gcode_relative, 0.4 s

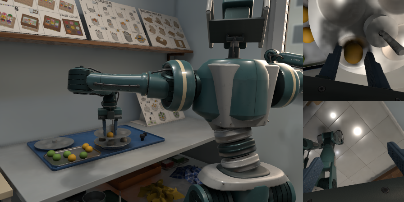R 269 -382 271, 0 0 -100, 0 -100 0, 110. L 385 412 92, 0 0 -100, 2 -100 0, 40. Base. Camera -722 510 419, 95 -26 -15, -26 -97 2

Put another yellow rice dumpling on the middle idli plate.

T2 G91 G1 X-0.2 Y5.1 Z16.8 A0.0 B0.1 C-0.5 S40.4
